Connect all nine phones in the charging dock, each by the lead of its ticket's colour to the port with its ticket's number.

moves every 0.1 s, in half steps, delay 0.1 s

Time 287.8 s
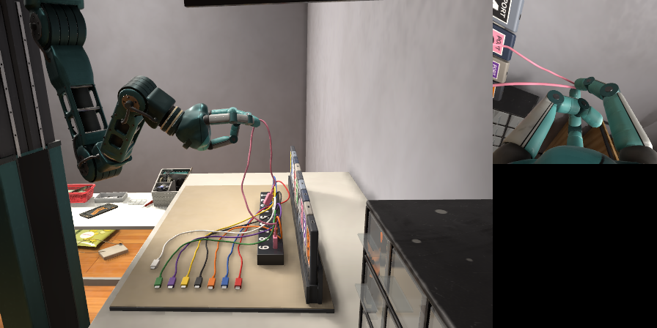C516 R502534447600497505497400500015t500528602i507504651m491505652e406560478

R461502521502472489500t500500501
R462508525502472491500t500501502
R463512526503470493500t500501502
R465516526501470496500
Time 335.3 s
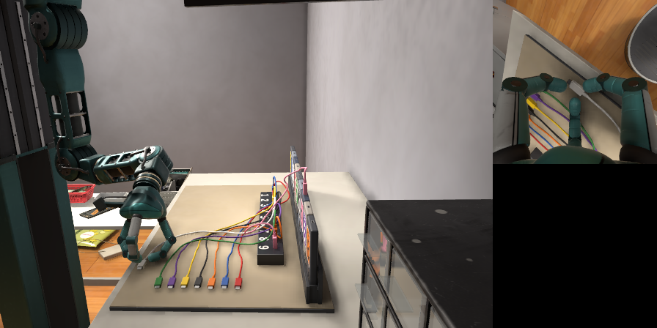C516 R441604428497589455505545589028t500478637i519511636m481511637e384565497

R500508500
hold
hold
Rt500506500i495497500m504498501
Rt500511500i490495501m509495501
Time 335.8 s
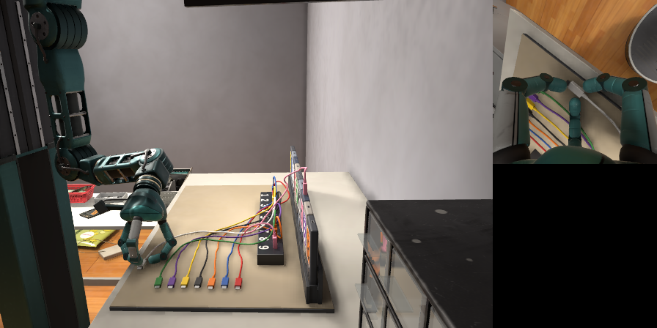C516 R441604428498589455505546589027t500478637i519511636m481511636e384565497

Rt500505497i494496496m506497497
Rt500511492i485491489m515491489
Rt500516487i478487479m522487479
Rt500516488i476486477m524486477
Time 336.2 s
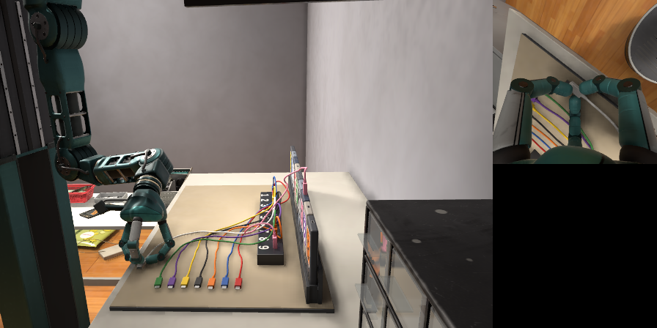C516 R441605428497589455505545589011t500490632i514508636m486508635e384565497

Rt500509495
Rt500501501i475486476
Rt500498504i475486477m524486478
Ri477487478m523487479
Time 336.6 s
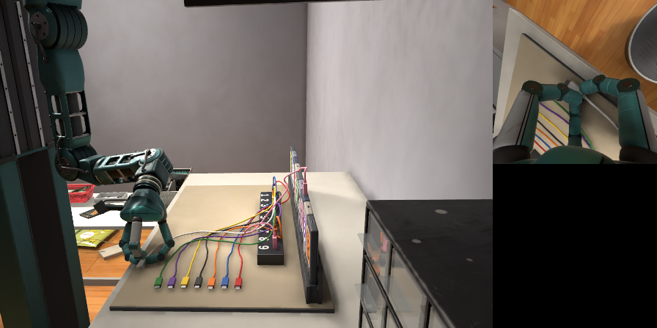C516 R441605428498589455505545589006t500502625i514508636m486508635e384565497

Rt500498502i478487480m521488481
Rt500498502i479488482m520489483
Rt500497502i481489484m519489485
Rm518490485
hold
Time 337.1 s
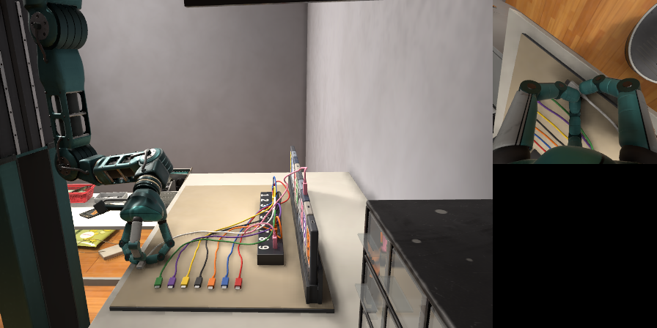C516 R441605428498589455505545589006t500498629i514508636m486508636e383565497

hold
Rt500517493
hold
Rt500517491
Rt500516487
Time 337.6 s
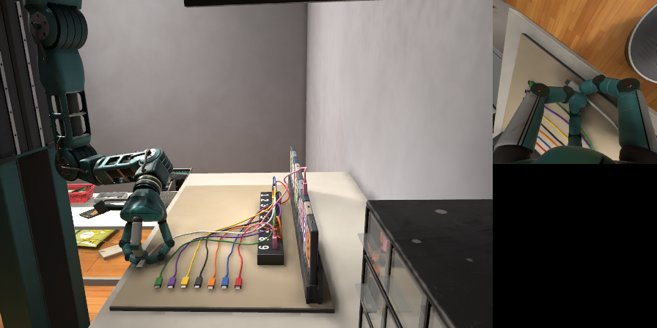C516 R441605428498589455505545589012t500512623i514508636m486508636e384565497

Rt500516485
hold
hold
hold
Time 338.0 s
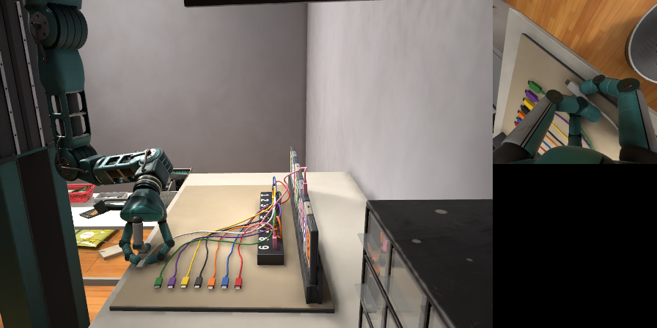C516 R441605428498589455505545589024t500529608i514508636m486508636e384565497

hold
R509474502
R518444506500500498500
R532416516499500488500
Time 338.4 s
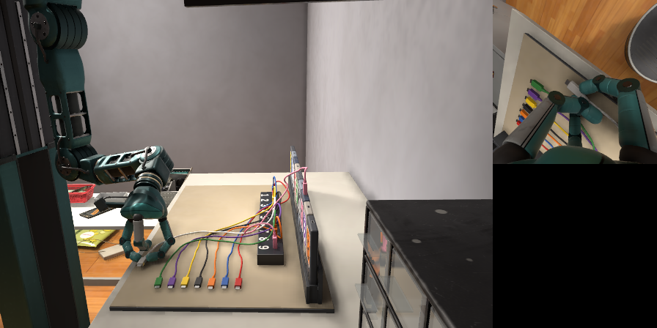C516 R442601429498589455505545589024t500530607i514508636m486508636e384565497

R538408526499500476500
R545410537498500462500
R546422541498500451500
R544436544499500447500
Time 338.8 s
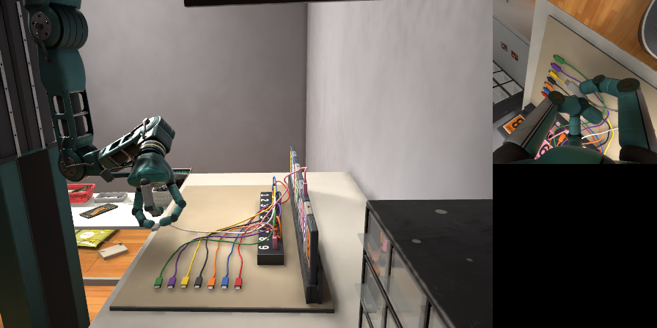C516 R451584434516587453514545588024t500530607i514508636m486508636e386565496

R544444544499500447500
R544450544499500447500
R544456544499500447500
R542460544498500445500
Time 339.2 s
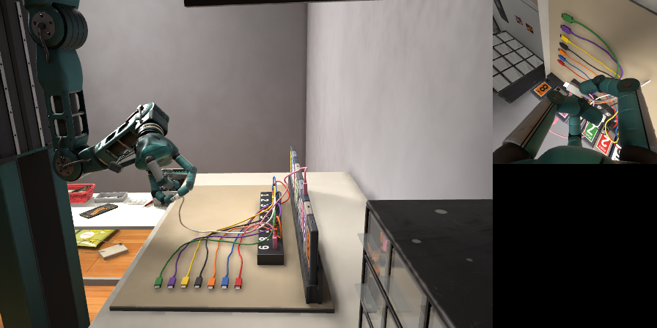C516 R461572443546574452530538587024t500530607i514508636m486508636e382565497

R543464546498498445500
R543466546498498445500
R545468546499500447500
R545472546503504448500
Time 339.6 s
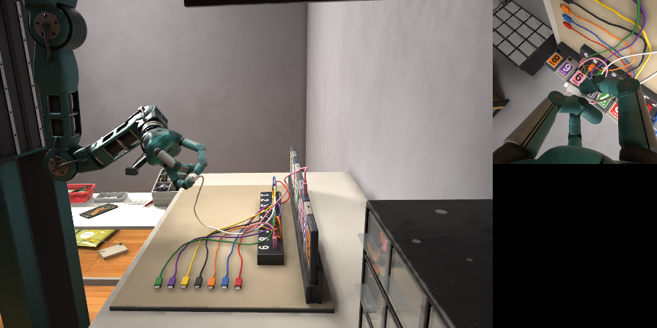C516 R471564452571551451542526587024t500530607i514508636m486508636e377565496

R545474546509504447500
R545476546515504448500
R545478548518504449500
R545478548520504451500
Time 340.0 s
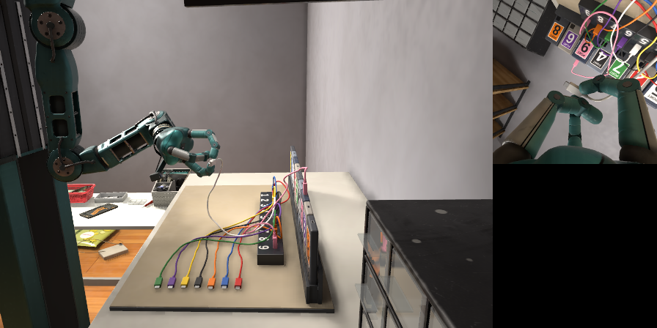C516 R480558462583525450551503586024t500530607i514508636m486508636e379565495

R547480549522502452500
R549482549527500453500
R551484548529498455500
R552484550532494458500
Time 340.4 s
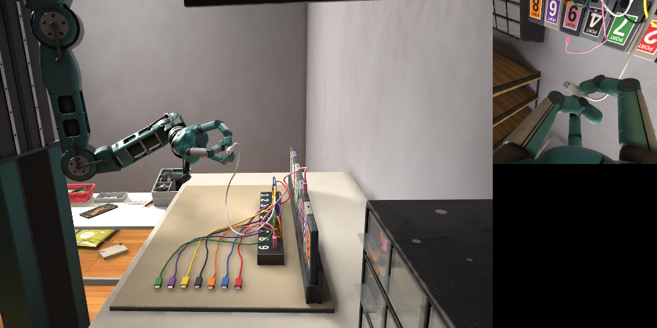C516 R490553471587504451548472583024t500530607i514508636m486508636e387565497

R555484554535490462500
R557486557541488473500
R560488561548486484500
R560492559550484495500
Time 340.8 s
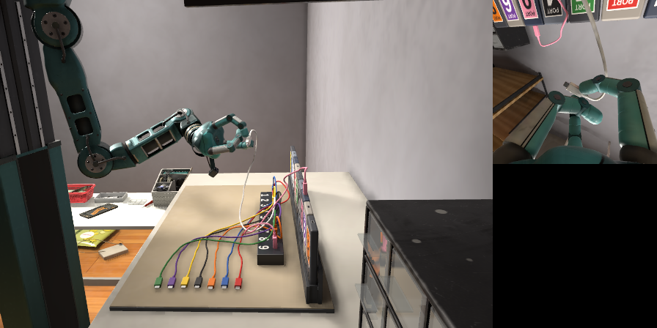C516 R502550483589494456533441574024t500530607i514508636m486508636e396564500

R557494555550482504500
R554496552551482509500
R549500547552484511500
R546504543550486514500
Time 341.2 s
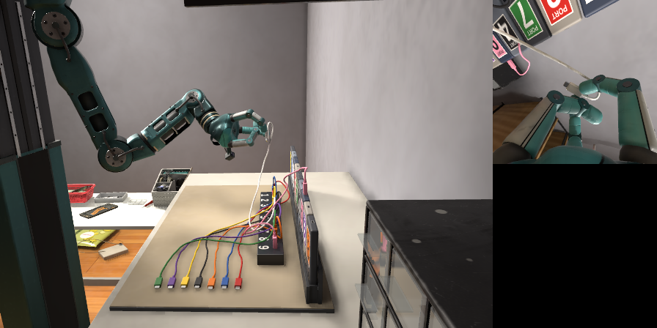C516 R514549494594510467527419552024t500530607i514508636m486508636e408562504

R543506540550486514500
R543510538550488516500
R540516532551490518500
R541526530549492516500
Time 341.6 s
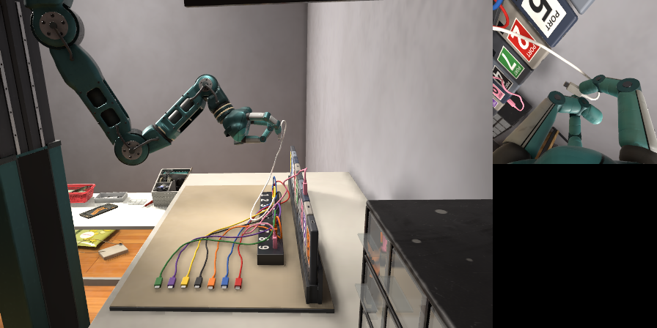C516 R523552502594528481532408523024t500530607i514508636m486508636e420557505

R542538526544494515500
R539550518529496510500
R530554508
R517542502
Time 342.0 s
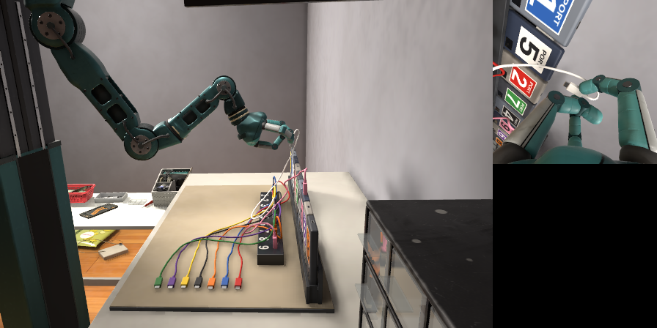C516 R531560507592539493539408500024t500530607i514508636m486508636e428554503

R504522501
R500508500
hold
R500500500
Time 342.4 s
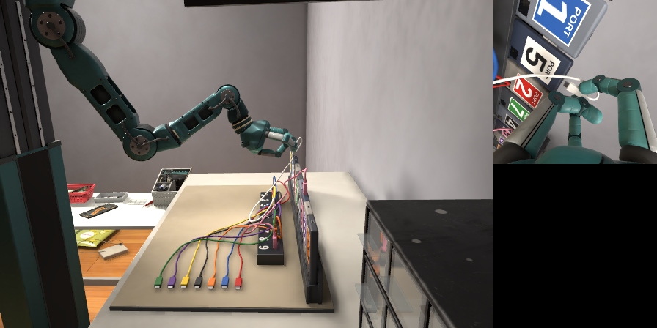C516 R533565507592539493539408500024t500530607i514508636m486508636e427554502

hold
hold
R500498500502498491500
R500498500502494483500
R500500498502494479500
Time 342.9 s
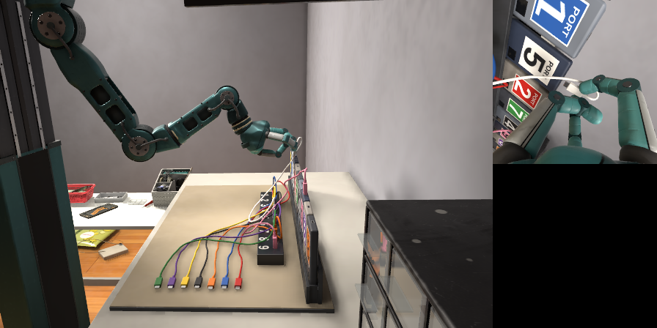C516 R533565507593536494536407500024t500530607i514508636m486508636e427554502

R500500498502494479500
R500502498501494477500
R500504500501494477500
R502504500502494479500
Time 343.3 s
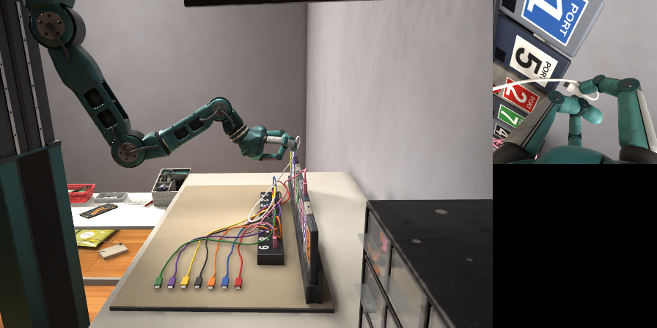C516 R533564507598521499521402501024t500530607i514508636m486508636e420558501

R502504500502494479500
R500504498
hold
hold
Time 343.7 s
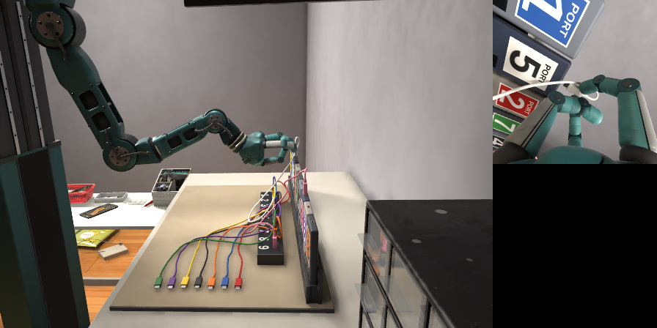C516 R533565507599510502510401501024t500530607i514508636m486508636e415560499

hold
R500504500
R500506502
hold
R500504500
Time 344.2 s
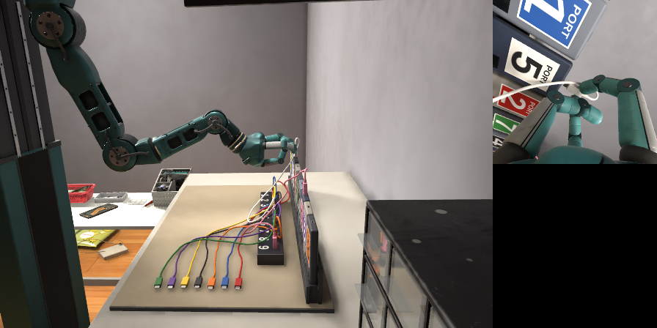C516 R533566507599510502510401501024t500530607i514508636m486508636e414560499

R502504500
R500504500
hold
R498504500
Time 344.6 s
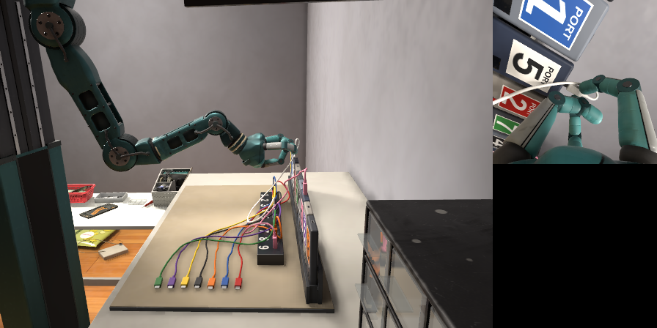C516 R533566507599510502510401501024t500530607i514508636m486508636e414560499

R502504500
hold
R502504500
hold
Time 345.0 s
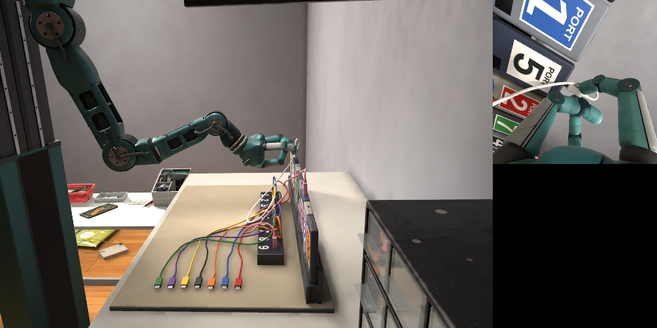C516 R533566507599510502510401501024t500530607i514508636m486508636e414560499

R500506500500500500500
R500508500
hold
hold
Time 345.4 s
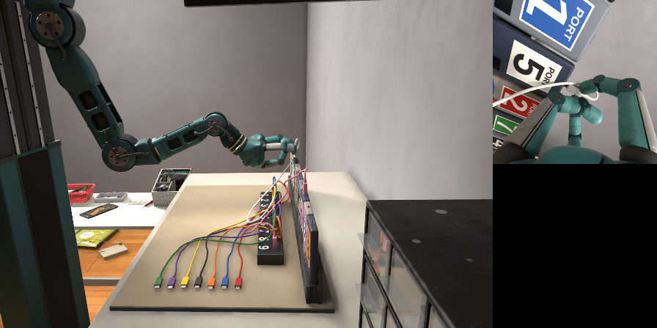C516 R533566507600509502509400500024t500530607i514508636m486508636e414560499

hold
R500510500
R500512500
R500514500
R500516500
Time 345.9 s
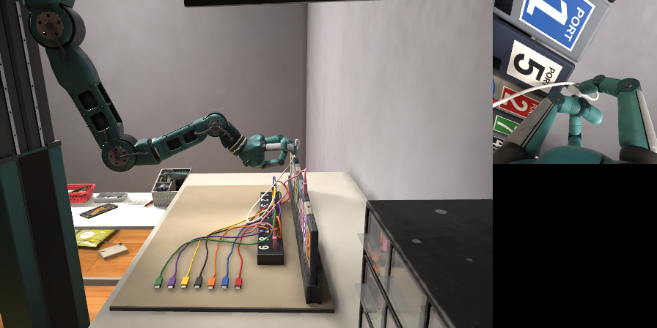C516 R533566507600509502509400500024t500530607i514508636m486508636e414560499

hold
hold
hold
R500516500
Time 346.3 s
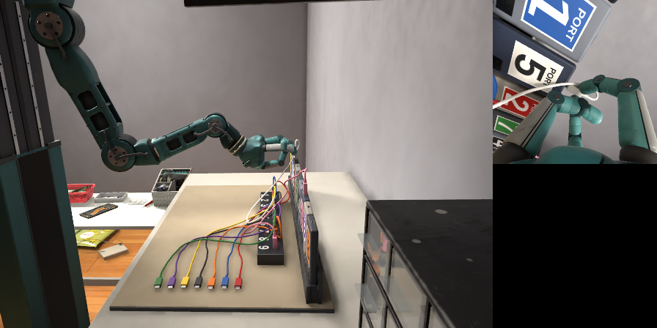C516 R533567507600509502509400500024t500530607i514508636m486508636e414560499

hold
R500518500
R500520500
R500522500
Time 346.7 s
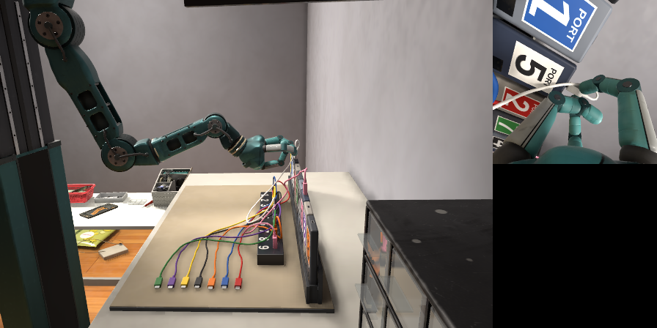C516 R533567507600509502509400500024t500530607i514508636m486508636e414560499

hold
R500516500
hold
hold
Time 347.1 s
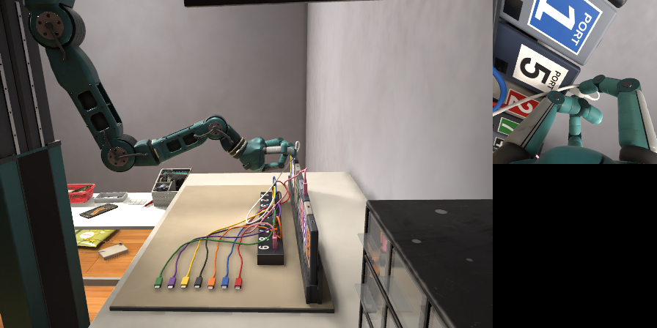C516 R533569507600509502509400500024t500530607i514508636m486508636e414560499

hold
hold
hold
hold
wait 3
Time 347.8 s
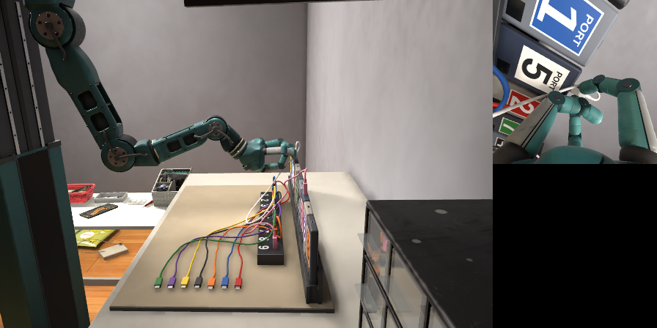C516 R533569507600509502509400500024t500530607i514508636m486508636e414560499

hold
R500504500i488493491m512493491
R500500500
hold
Rt500499501
hold
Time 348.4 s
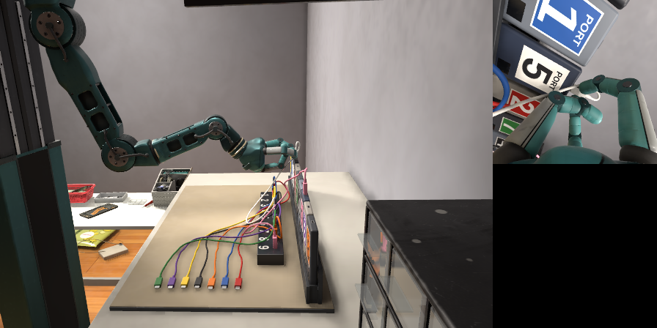C516 R533569507599510502510400501024t500529607i514508636m486508636e414560499

Ri492496495m507496495
Ri501500500m499500500
Ri500500501m499500501
Ri499500500m501500500
hold
Ri499500500m501500500
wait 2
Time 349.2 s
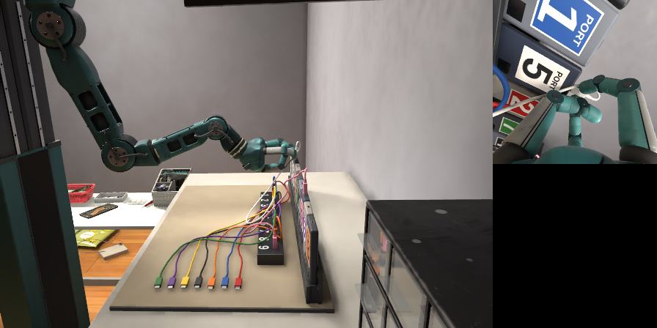C516 R533569507599510502510400501024t500529608i514508637m486508637e414560499

hold
Rt500499500
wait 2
R478496501t500500499i498499501m502499501
R451492502
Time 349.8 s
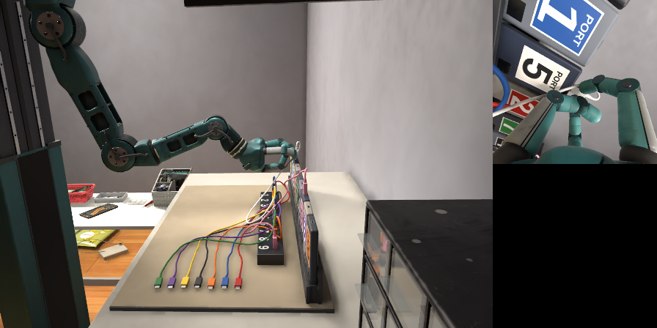C516 R533569507599510502510400501023t500528608i514508637m486508637e414560499

R419494503t500500498
R402496503498498498500t500500498i498499501m502499501
R418490491485494499500t500501498i498499501m502499501
R453480480473492498500t500501498i498499501m502499501
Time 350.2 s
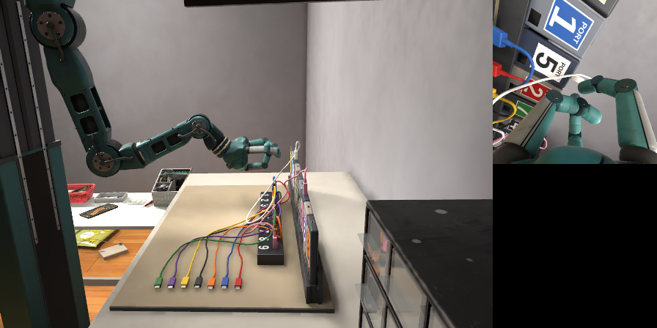C516 R519568508599510502510401501020t500528606i512507638m488507638e401564498

R483480471465490497500i498499500m502499500
R495486468463488498500t500499500i498499501m502499501
R499490465461488500500i498499500m502499500
R496490464462490502500t500499500i498499500m502499500
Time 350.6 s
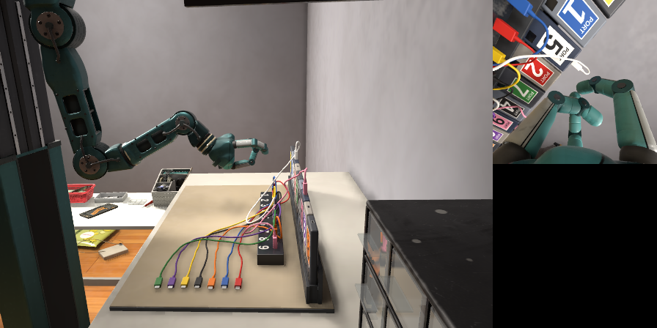C516 R513565503599510507508403523018t500529604i510506639m490506639e395565497

R496492464462492504500i498499500m502499500
R498494462462492506500t500500498i498499500m502499500
R497498460462492506500i498499500m502499500
R497500458463492508500i498499500m502499500
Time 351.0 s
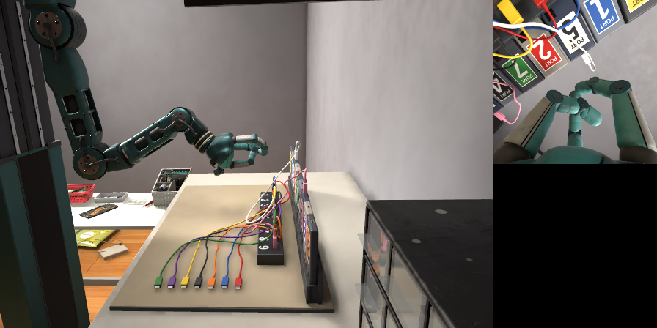C516 R512563496598516511509413549014t500528604i508505640m492505639e396564497

R495504456463492510500i498499500m502499500
R492504455464492512500t500501500i498499500m502499500
R490508453464492514500i498499500m502499500
R489508451465494516500t500499500i499499501m501499501
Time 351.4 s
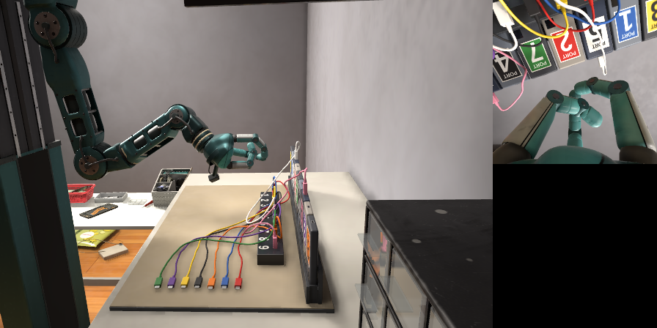C516 R510564487596526512511430570013t500528603i507504640m493504640e397564496

R487510450465496516500
R485510448465496518500t500499500i499500501m501500501
R482512445465494520500t500500499i500500501m500500501
R480512445467494519500t500500498i500500501m500500501
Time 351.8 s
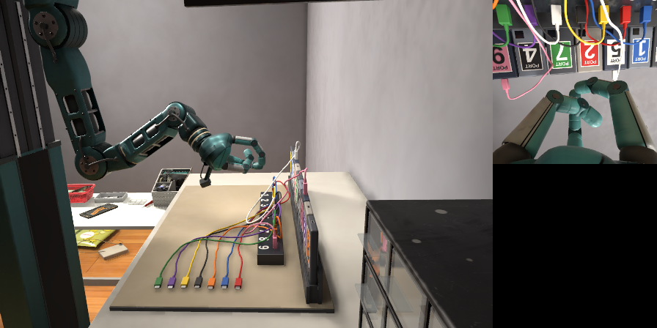C516 R507567477591540507514451586013t500527602i507504642m493504642e398564495

R477514442468496521500t500500499i500500501m500500501
R475514442468498523500i500500501m500500501
R473514440469498525500t500501501i500500501m500500501
R469516441471498527500t500501502i501500502
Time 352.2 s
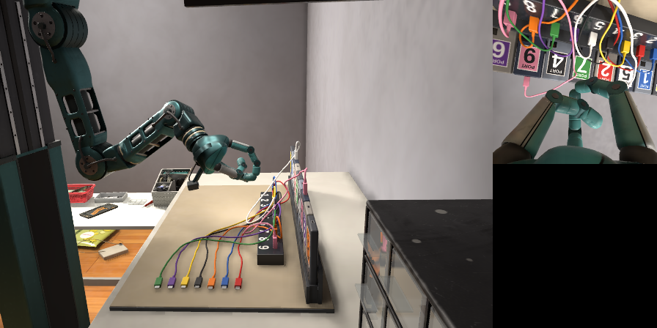C516 R502570465584555500517474595014t500528601i508505644m492505643e400564493

R467514440473498526500t500501502m499500501
R464514438473500528500m499500501
R460514437473500528500t500499500i501501502
R458514439474500530500t500499500m499501501
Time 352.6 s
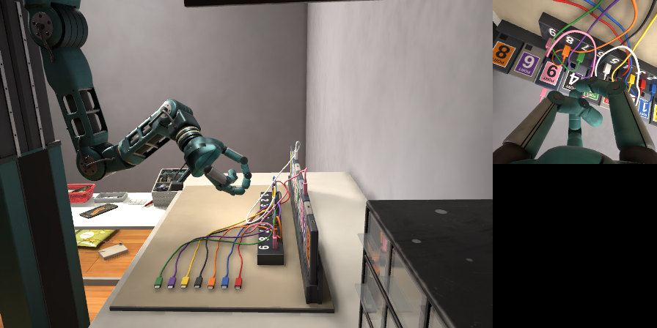C516 R495573452572569489518497598015t500529603i509505646m492505644e401564492

R454514440476500532500i502501502m499501502
R452514441477500534500t500500499i502501502
R448514440479500533500
R446514440479502533500m499501501
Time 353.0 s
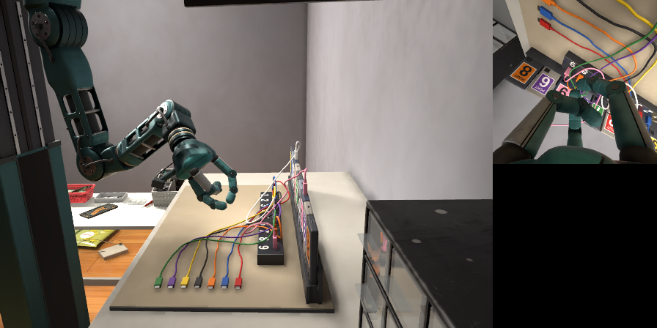C516 R485576439555580477516517597017t500528603i511506648m490506646e401563490

R445514442481502535500i502501502m499501502
R443516445481502535500
R440518448483502536500t500501501m499501501
R438522450485502536500i502501502m498501502
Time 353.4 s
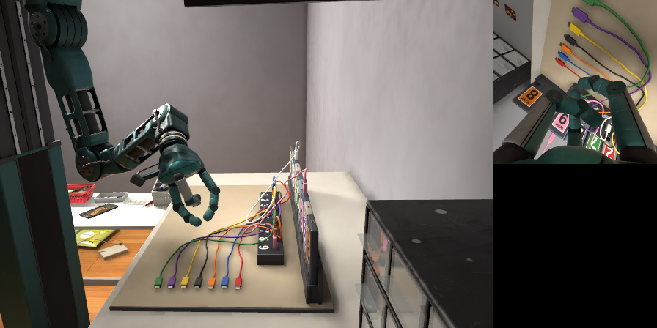C516 R474579429537587467511531594020t500528602i512507650m489506648e401563489

R436528452486502538500t500499499
R435540457487502536500t500499500i502501501
R444556469490502529500i501501501m498501501
R455566483494500520500t500500499m498501502
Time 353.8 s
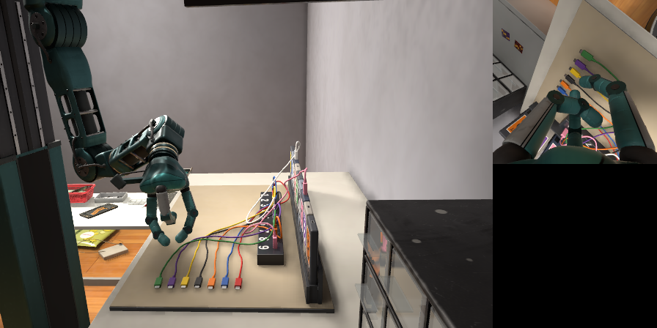C516 R461584418513590458502542591023t500528602i514508652m487507650e399564489

R476548495496498511500
R492520500499500504500t500500499
Rm499500501
Rt500500501
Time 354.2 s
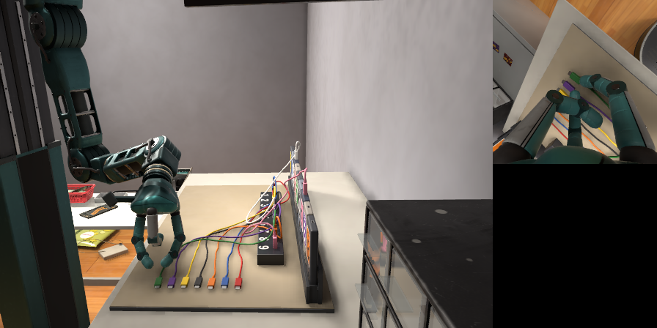C516 R453595415502589454497546589025t500528601i516509653m485509652e396564490

R500502500t500502505
R500514500500498500500
R500528500
R500530500
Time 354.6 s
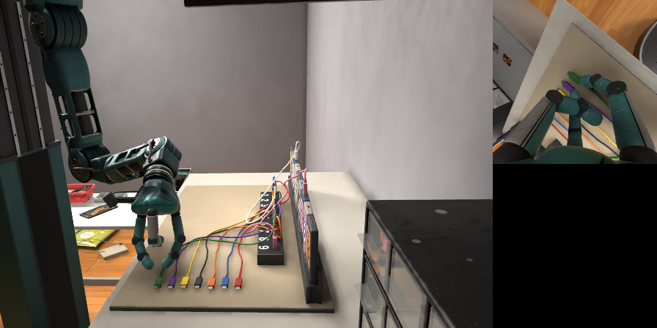C516 R453596415502589455496546589027t500529605i516509653m485509653e396564490

R500522500
R500512500
R498504500
R490500500
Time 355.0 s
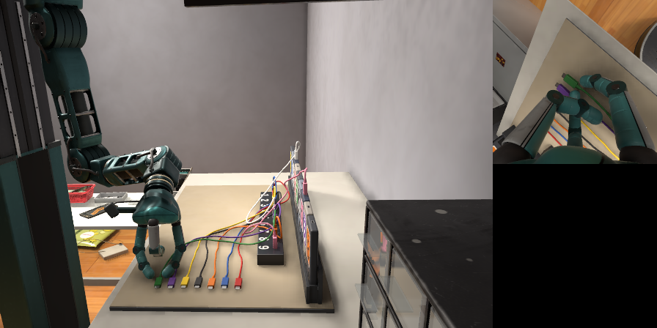C516 R453601415502589455496545589027t500530606i516509653m485509653e395564491

R479498498
R475498497
R475500497
R475502499
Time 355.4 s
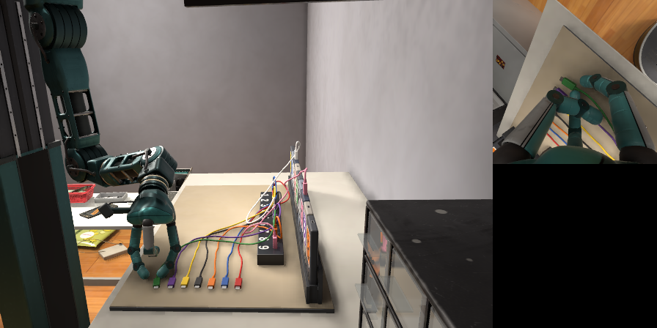C516 R450600415502589455496545589027t500530606i516509653m484509653e392565492

R477500499
R485494499m500500499
R498486500
R510476500
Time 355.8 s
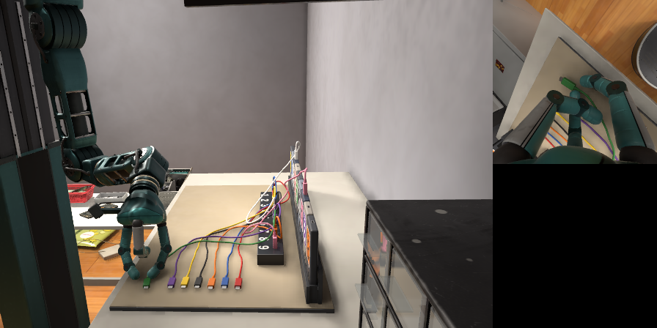C516 R445600415502589455496545589027t500530606i516509653m485509653e389565494

R518470500
R514480499m500500501
hold
R500498500
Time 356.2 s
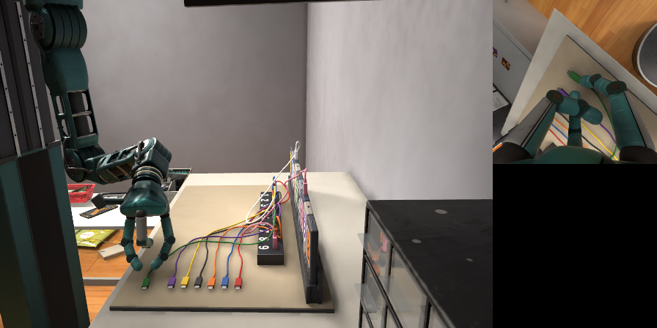C516 R448595415502589454496546589027t500530606i516509653m484509652e392565492

R500498500
Rt500489511i502501491m498501491
R501506494500498500500t500463527i504502484m496502484
R501510487500496500500t500454529
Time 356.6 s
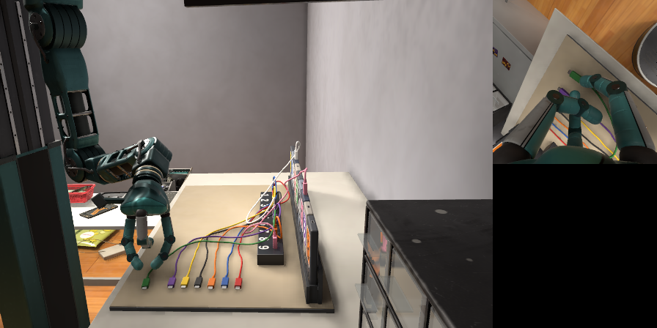C516 R448595415502589455496545589025t500528608i515509651m485509651e392565492

R501510485500496500500t500465518
R499510486500496500500t500478508
R499510486500496498500
R499512488500496498500
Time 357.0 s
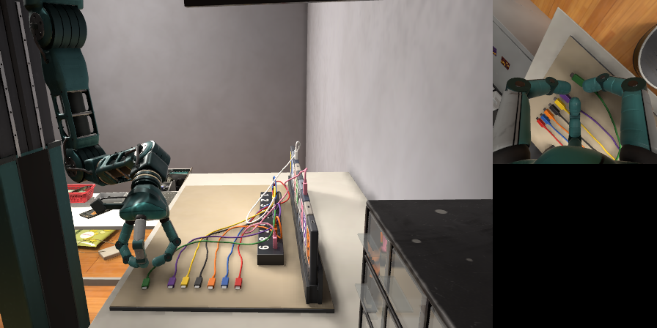C516 R448597412503589455494545589024t500483637i519511637m481511637e392565492

R501518494t500499499
R500524498t500500498
R500524500
R500520500
